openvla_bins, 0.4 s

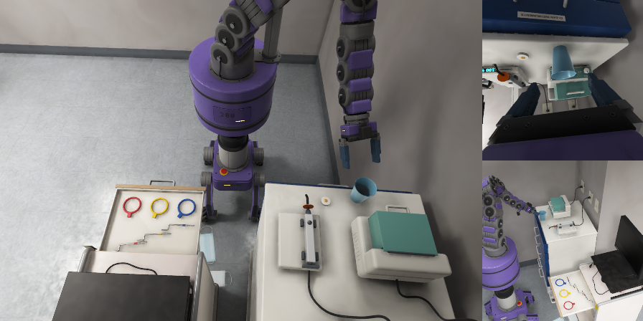R 382 4 915, 16 97 18, 97 -18 15, 94. Base. Camera 1813, 2 -53 -85

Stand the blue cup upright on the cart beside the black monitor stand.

135 166 134 128 128 128 255 128 128 128
